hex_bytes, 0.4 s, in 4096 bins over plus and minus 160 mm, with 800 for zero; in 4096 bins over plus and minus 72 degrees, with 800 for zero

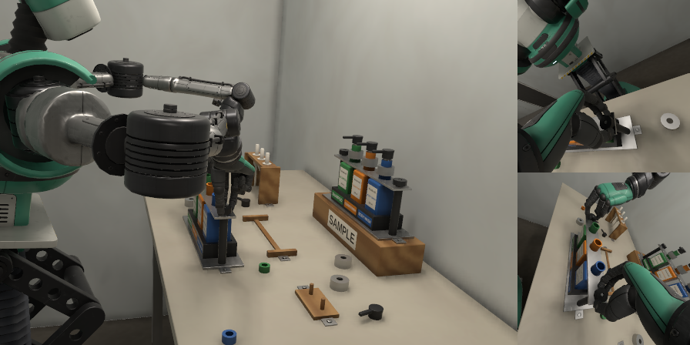R -50 359 1005, 0 100 1, 23 -1 97, 22, tips 17 28 124, 24 65 125, 6 65 126, -10 43 56, -22 42 51. L -126 358 1269, -1 100 0, 83 1 56, 22, tips 16 -27 124, 24 -64 125, 6 -65 125, -10 -43 56, -22 -42 51. Base. Camera 1293, 2 27 96, 100 -6 0

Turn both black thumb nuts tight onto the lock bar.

8067FE8048057FD736B418007A980E80683A80180185980D8008008008008008008057FF7FA7FD7FB727B537FE85C8108027C48078007B680A800800800800800800800800800
